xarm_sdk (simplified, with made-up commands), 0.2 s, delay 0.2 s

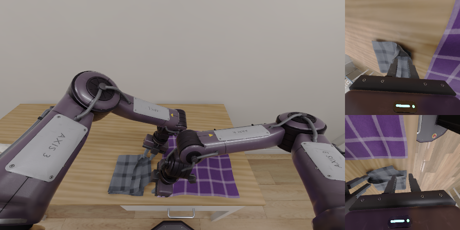R 303 69 911, 0 42 -91, -100 0 0, 33. L 446 121 875, -19 47 -86, -9 -88 -46, 26. Base. Head 0 45. Camera 138 -1 1479, 70 0 -71, 0 -100 0
right.set_servo_cartesian([303.1, 68.9, 911.3, -179.9, 24.9, -89.7])
right.set_gripper_position(256)
left.set_servo_cartesian([445.9, 120.9, 875.2, -151.7, 12.0, 0.6])
left.set_gripper_position(198)
base.move(0.0, 0.0, 0.0)
head.move(-0.1, 45.0)

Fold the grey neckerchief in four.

right.set_servo_cartesian([302.8, 68.6, 910.7, -179.9, 24.9, -89.7])
left.set_servo_cartesian([462.4, 101.8, 902.1, -156.7, 10.4, 0.4])
left.set_gripper_position(221)
base.move(0.0, -0.1, 0.0)
head.move(0.0, 45.0)
